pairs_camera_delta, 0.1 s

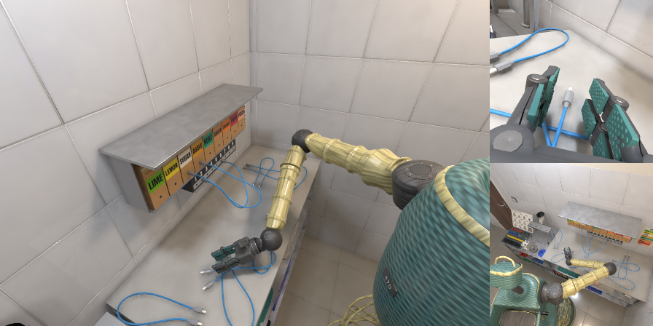R -106 393 915, -90 42 9, -17 -55 81, 42. Base. Camera 919, -2 -82 -57

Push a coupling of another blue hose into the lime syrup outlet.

position x=-6 y=+8 z=+5 rotation rx=+0.4 ry=+1.3 rz=-0.2 grip=-13 | base forward=+0 left=+0 turn_left=+0.0
